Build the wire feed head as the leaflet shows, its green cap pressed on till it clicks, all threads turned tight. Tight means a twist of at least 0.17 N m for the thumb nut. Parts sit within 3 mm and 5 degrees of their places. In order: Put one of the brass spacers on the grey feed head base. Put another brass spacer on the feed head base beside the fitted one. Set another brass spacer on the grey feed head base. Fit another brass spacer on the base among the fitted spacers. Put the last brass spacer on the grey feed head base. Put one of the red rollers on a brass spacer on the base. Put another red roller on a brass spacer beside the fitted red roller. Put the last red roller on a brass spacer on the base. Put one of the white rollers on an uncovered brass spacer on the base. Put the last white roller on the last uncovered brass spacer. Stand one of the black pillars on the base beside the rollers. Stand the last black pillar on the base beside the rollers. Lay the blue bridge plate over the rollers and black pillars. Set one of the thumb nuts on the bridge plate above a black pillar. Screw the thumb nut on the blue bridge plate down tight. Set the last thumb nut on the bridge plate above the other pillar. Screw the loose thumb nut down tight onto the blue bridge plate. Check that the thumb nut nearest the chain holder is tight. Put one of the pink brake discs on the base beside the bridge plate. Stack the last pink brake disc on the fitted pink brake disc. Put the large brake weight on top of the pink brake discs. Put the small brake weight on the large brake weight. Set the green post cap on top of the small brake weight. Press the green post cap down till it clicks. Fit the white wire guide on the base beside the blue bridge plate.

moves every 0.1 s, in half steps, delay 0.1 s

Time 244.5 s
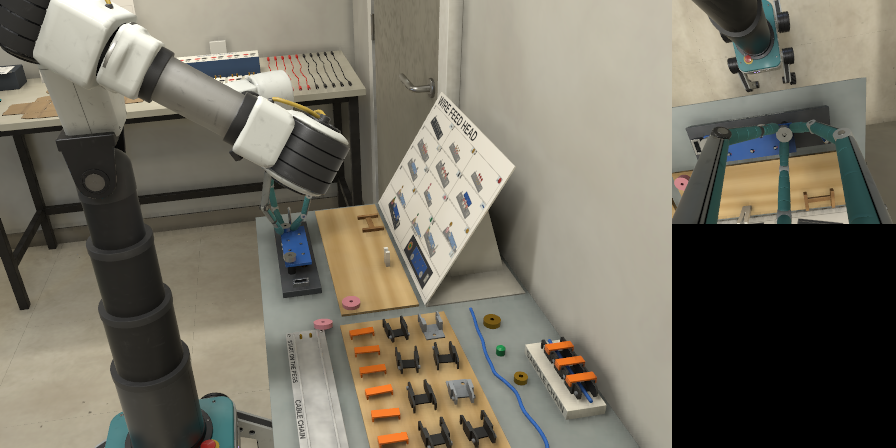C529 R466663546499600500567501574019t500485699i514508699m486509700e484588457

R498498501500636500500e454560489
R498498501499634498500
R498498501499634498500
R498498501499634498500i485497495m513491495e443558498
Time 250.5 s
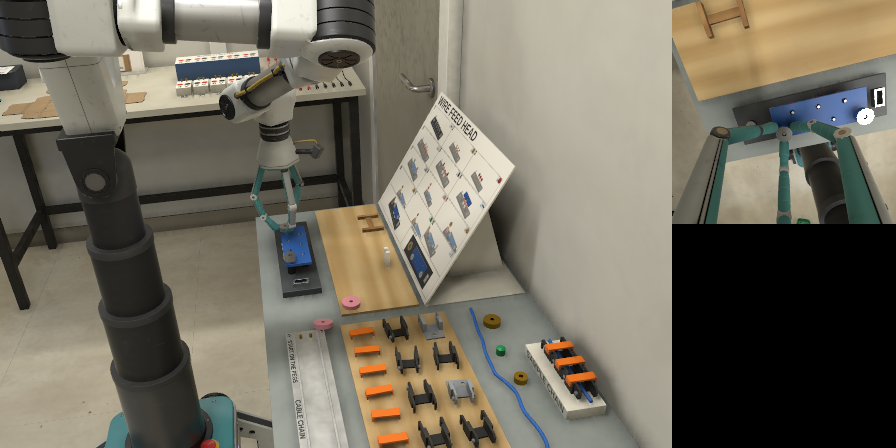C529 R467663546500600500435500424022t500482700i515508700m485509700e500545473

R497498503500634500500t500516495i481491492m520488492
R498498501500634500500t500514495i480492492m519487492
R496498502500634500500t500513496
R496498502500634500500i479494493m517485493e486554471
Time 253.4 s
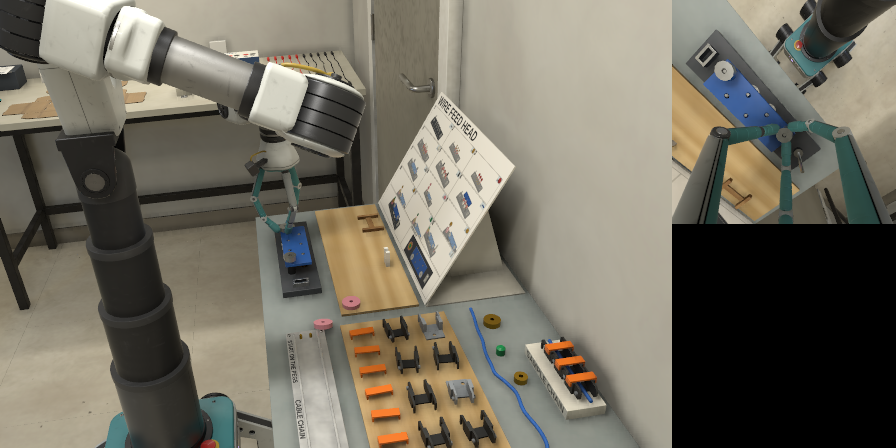C529 R467664546500600501453499588017t500486698i514505698m488511699e493572460

hold
Rt501520493i463497485m527471484
Rt500510497i481500494m513487494
Rt500499500i500500501m500500501
Ri501501500m499500500
Rt500499500m498500500
R496498502t500499499i500502499m497500499
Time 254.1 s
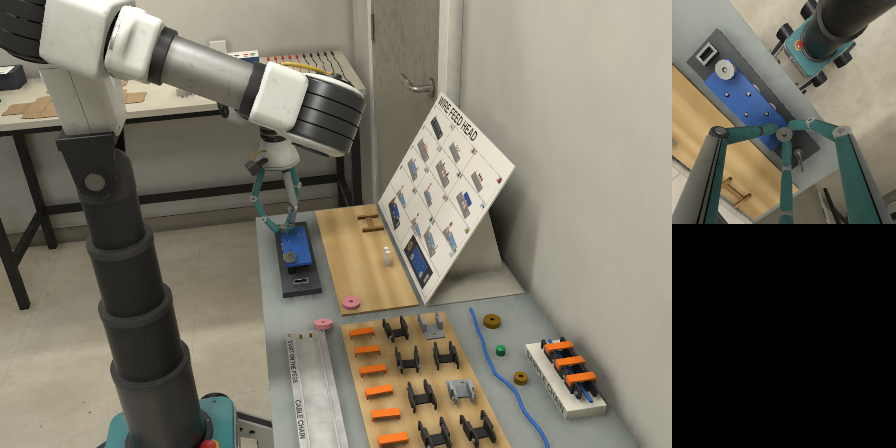C529 R467663546500600501453499588021t500484698i517505699m487512700e493572460

R496496502500502500500t500497500i501503500m497501500
R497480497t500496500i502503500m497501500
R500458489t500498500
R505446459t500499501i502502500m497500500
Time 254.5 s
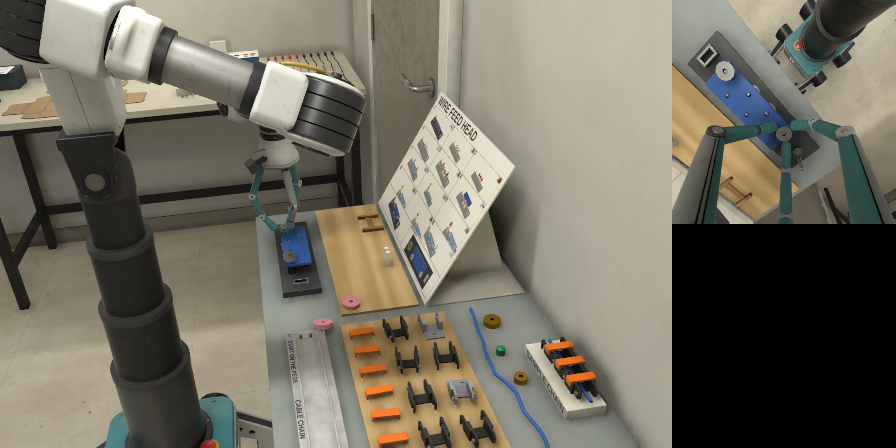C529 R467662546500600501454499589027t500480698i518508699m484513699e493572460

R511448422497498499500t500498501i501503500m497499500
R515464388
R517486372t500498501
R513508384m499499500
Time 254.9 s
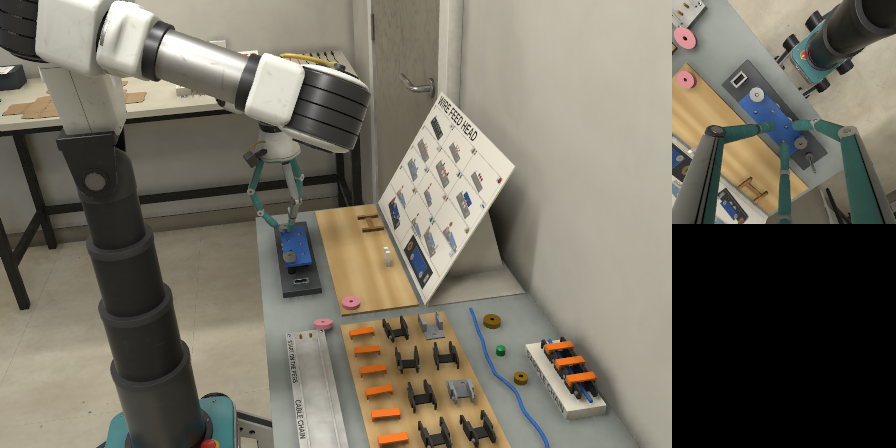C529 R469654531500600500453500588031t500478699i520511699m481512700e494566448

R511526416
R504530453
R503524481
R500512496
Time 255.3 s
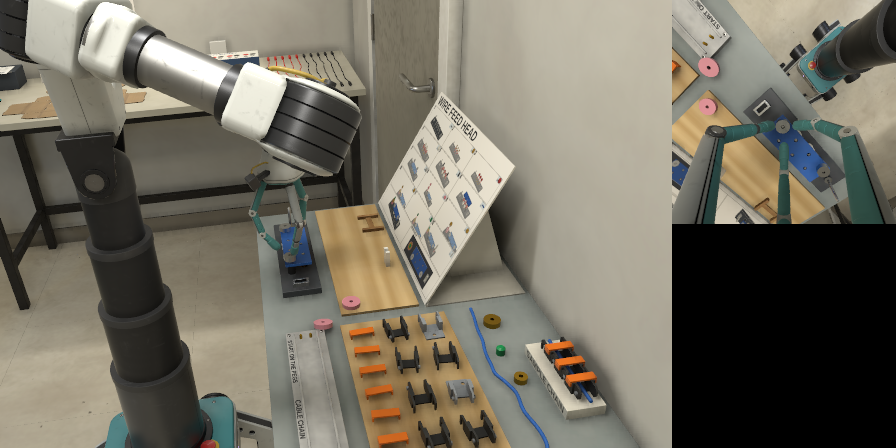C529 R471658516500600500453500588032t500477700i520511699m480511700e490565430

R498504501
hold
hold
R496504502
R496510500
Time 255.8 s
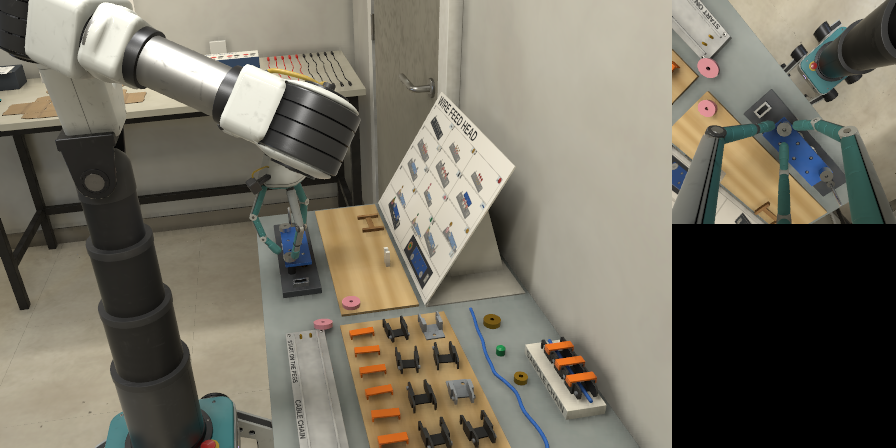C529 R471659516500600500453500588032t500477700i520511699m480511700e490566430

R496516500e498502496
R498518501
R499516503
R498512501
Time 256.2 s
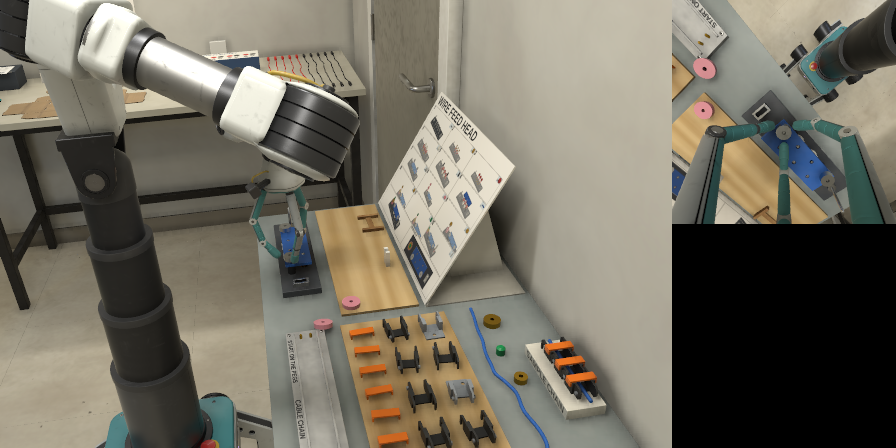C529 R471662516500600500453500588032t500477700i520511699m480511700e489566430

hold
hold
hold
R499498503500502500500t500503500i498500501m502499500
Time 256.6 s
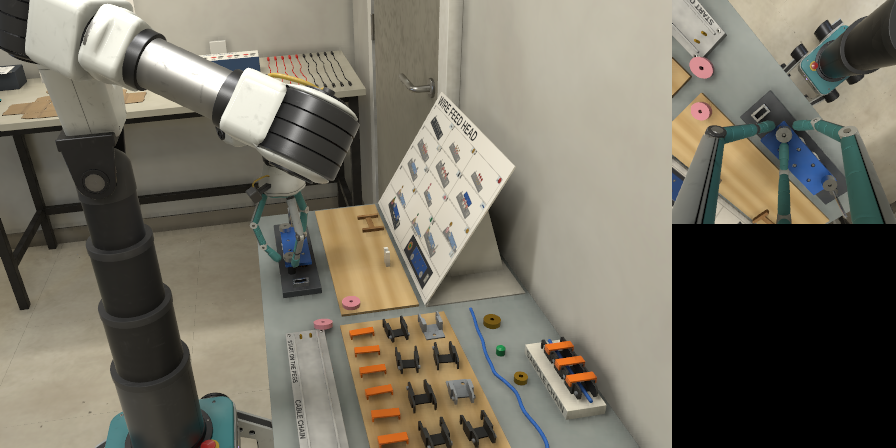C529 R471664516500600500453500588032t500477700i520511699m480511700e489567430

R499498503500504500500t500505500i496499501m504497500
R499498503500506500500t500505500i496498500m504497500
Rt500505500i495497500m504497500
R496498502498504501500t500505500i495497500m505498500
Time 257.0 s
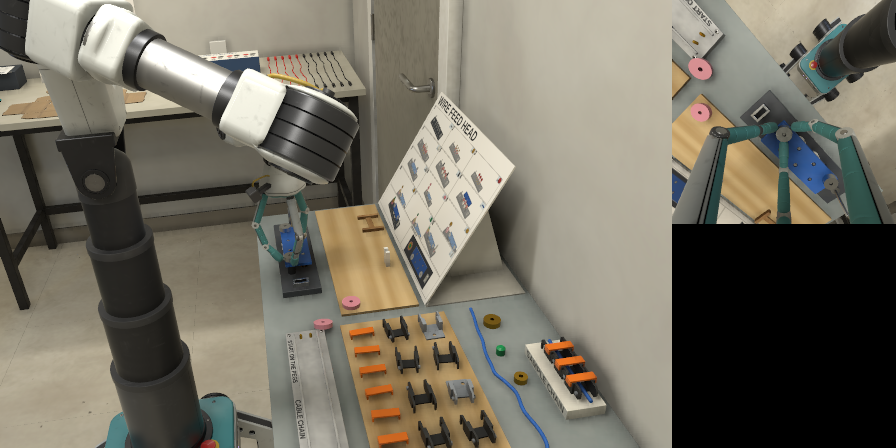C529 R471663516500600500455500589024t500483700i516509700m484509700e489567430

R496498502498506501500t500501500m501500500
R496498502500508500500t500506498i493496497m508496497
R496500502500512500500t500516493i481489491m520488491
R498500501500514500500t500526489i470483485m531482485
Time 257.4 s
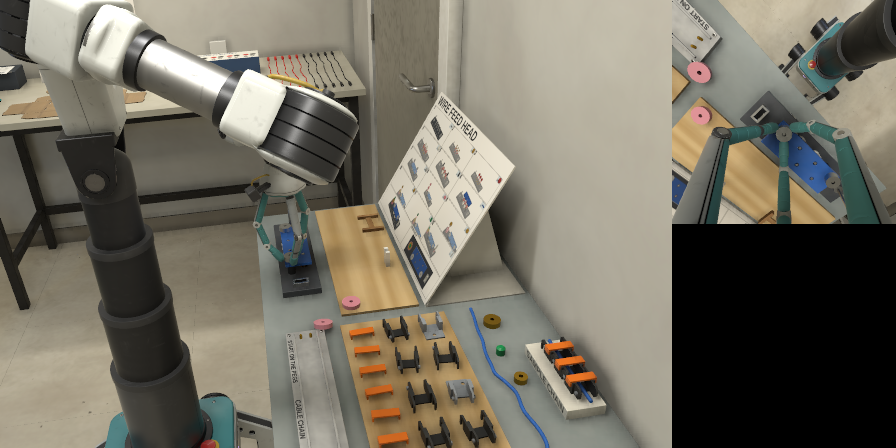C529 R471663516500600500459500591020t500484700i514508700m485508700e489568430

R496498502500514500500t500526489i468482484m533481484
R496496502500514500500m532482485
R496496502500514500500i468482484
R494498502500516500500m530481485
